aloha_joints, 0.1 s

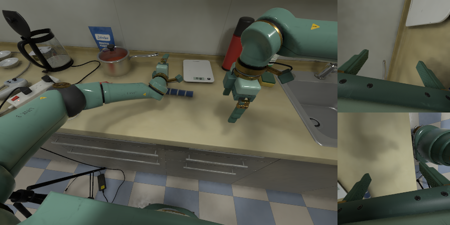R joints 111 35 -101 106 -111 102 -54, 459 -142 151, -1 0 -100, -100 -3 1, 110. L joints 76 22 -94 73 -2 -61 32, 730 115 89, 99 -3 -15, -15 0 -99, 110. Torso joints 330. Camera 144 11 474, 61 10 -79, 16 -99 0
[1.325, 0.376, -1.648, 1.280, -0.035, -1.070, 0.555, 1.00, 1.935, 0.617, -1.758, 1.849, -1.945, 1.781, -0.948, 1.00, 0.330]

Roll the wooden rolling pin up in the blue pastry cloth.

[1.319, 0.451, -1.612, 1.463, 0.022, -1.185, 0.521, 1.00, 1.935, 0.618, -1.757, 1.850, -1.945, 1.781, -0.947, 1.00, 0.330]
